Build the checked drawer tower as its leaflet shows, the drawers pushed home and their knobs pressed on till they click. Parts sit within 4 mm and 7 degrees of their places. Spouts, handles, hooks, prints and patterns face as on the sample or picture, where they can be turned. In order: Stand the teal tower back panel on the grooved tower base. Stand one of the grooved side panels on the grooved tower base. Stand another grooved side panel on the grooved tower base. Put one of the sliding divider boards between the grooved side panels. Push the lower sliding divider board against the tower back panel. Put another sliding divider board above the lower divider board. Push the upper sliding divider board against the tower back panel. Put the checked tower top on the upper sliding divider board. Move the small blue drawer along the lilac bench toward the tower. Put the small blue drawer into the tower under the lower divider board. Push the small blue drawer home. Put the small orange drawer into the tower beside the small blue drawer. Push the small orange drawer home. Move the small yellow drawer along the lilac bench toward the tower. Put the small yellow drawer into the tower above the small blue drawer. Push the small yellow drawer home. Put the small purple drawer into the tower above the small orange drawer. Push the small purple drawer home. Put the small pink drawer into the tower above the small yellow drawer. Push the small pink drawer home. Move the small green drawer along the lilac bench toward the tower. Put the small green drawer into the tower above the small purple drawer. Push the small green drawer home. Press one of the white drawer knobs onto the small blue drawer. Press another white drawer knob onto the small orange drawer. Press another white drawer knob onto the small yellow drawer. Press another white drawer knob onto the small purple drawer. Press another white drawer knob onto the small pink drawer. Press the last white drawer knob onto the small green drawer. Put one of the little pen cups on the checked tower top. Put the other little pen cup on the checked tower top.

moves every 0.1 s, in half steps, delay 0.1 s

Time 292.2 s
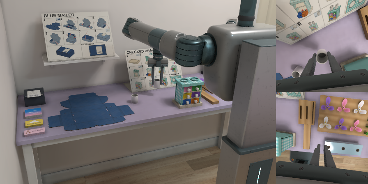C522 R646634684500600499595501531014e724572648 L535660679500600501600500505042e495559613

R500496498502500500500 L556396432e492422481
L556396430e496426482
L560398429e502428483
L566404430e510434488
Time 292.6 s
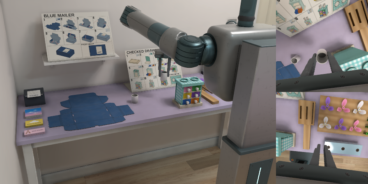C522 R647633684500600500595500531014e724572648 L547640666500600501600500505042e492541608

L581424432e527444500
L597444437e541456511
L605472437e552470521
L601490438e555480525
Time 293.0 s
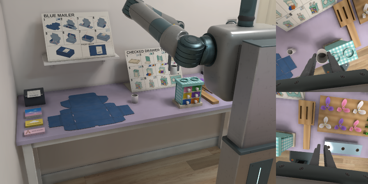C522 R646633684500600500595500531014e724572648 L562630655499600501600501505042e498531609

L576508446
L550518456
L522528472
L507530484
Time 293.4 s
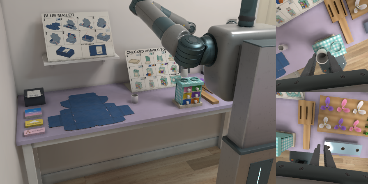C522 R647633684500600500595500531014e724572648 L573632648499600500600501505042e504529612

L501520494
hold
hold
R499498496
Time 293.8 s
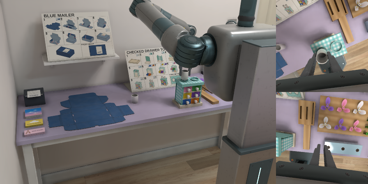C522 R646633684500600500595500531014e724572648 L573635647500600500600500505042e504532613

hold
hold
L496500499
L496502501
L496504499
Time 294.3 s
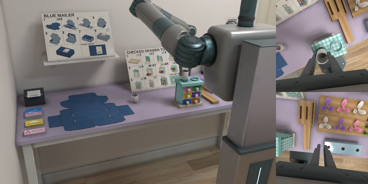C522 R646633684500600500595500531014e724572648 L573635647500600500600500505042e504532613

L498504498
L497508497
L500512498
L500514498
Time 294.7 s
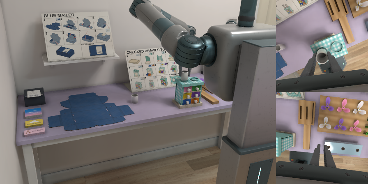C522 R646633684500600500595500531014e724572648 L573637647500600500600500505042e504533613

L500512498
L497510497
L497512497
hold
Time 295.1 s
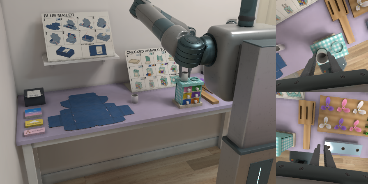C522 R646633684500600500595500531014e724572648 L573638648499600501600500505042e504534613

hold
L500504498
L500498498
L500496498
L500498498
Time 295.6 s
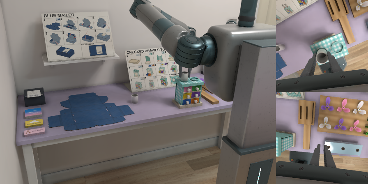C522 R646634684500600500595500531014e724572648 L573638648500600500600500505042e504534614

L500500498
L500504498
L500508498
L500512498
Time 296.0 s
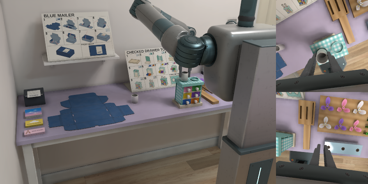C522 R646633684500600500595500531014e724572648 L573638648500600500600500505042e504534614

hold
hold
L500504498
L497498497
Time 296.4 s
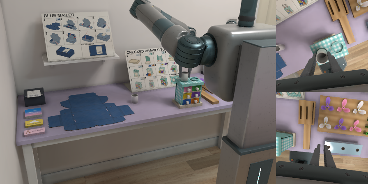C522 R646633684500600500595500531014e724572648 L573638648499600501600501505042e504534614

L497496497
hold
L499500496e505500503
L499504496e505502503
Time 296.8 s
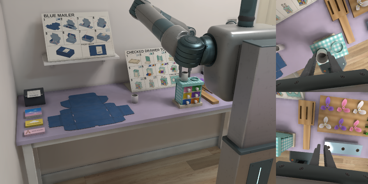C522 R646634684500600500595500531014e724572648 L573638648500600500600500505042e504534613

L499508496e507502505
L500510498e503510505
L500512498
hold
